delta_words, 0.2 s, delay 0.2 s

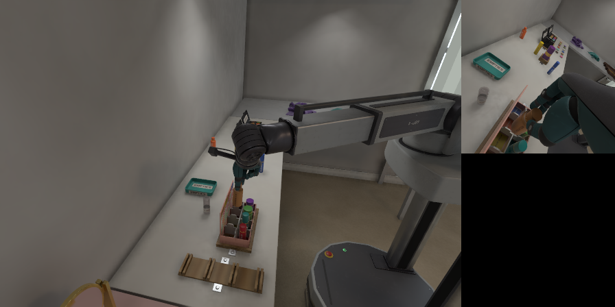R 35 428 628, -10 99 3, 21 -1 98, 17, tips 15 31 122, 24 63 123, 6 63 123, -8 30 74, -17 32 66. Base. Camera 1391, 1 46 89, 100 -2 0

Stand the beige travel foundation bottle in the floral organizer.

R left 25 down 41 near 60 tipaway 0 close 15t501503499i499498500m500498499r500500499l500500501 B500500500
